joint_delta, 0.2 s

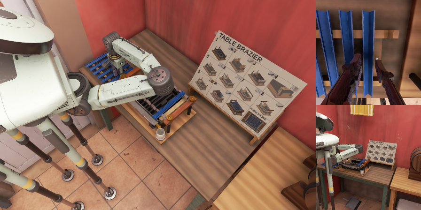R joints 28 104 -85 137 103 -84 93, 470 217 48, 0 0 -100, 27 -96 0, 29. Torso joints 619. Base. Camera 281 -622 1022, 25 48 -84, 89 -46 0

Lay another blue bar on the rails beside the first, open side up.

R498495484503484508503500 B500500500
